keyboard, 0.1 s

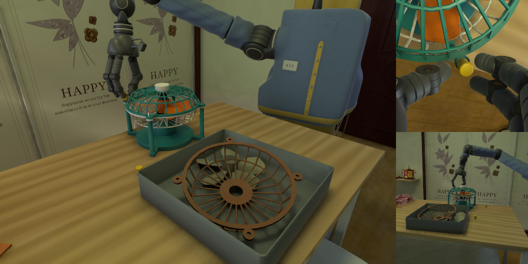R -244 227 806, -4 98 -20, -50 -19 -85, 24, tips 0 -24 176, 15 24 178, -15 21 177. Base. Camera 384, 0 43 90, 100 1 0

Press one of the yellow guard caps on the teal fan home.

> r7 s1 middle 0 1 1
